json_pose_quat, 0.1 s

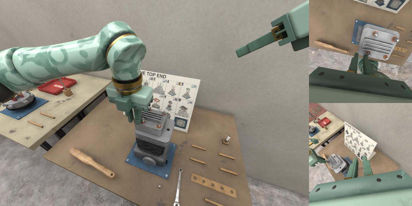R 493 -231 472, 59 40 -70, 57 -82 2, 15. L 421 64 287, 1 0 -100, -33 -94 0, 15. Base. Head 0 41. Camera 181 0 567, 75 0 -66, 0 -100 0
{"right": {"position": [0.493, -0.231, 0.472], "rotation": [0.110, -0.878, -0.279, -0.374], "gripper": 0.015}, "left": {"position": [0.421, 0.064, 0.287], "rotation": [0.001, -0.986, 0.169, -0.003], "gripper": 0.015}, "base": [0.000, 0.000, 0.000], "head": [0.001, 0.722]}

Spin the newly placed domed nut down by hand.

{"right": {"position": [0.493, -0.232, 0.471]}, "left": {"position": [0.432, 0.058, 0.286], "rotation": [0.001, -0.986, 0.169, -0.002]}, "base": [0.000, 0.000, 0.001]}
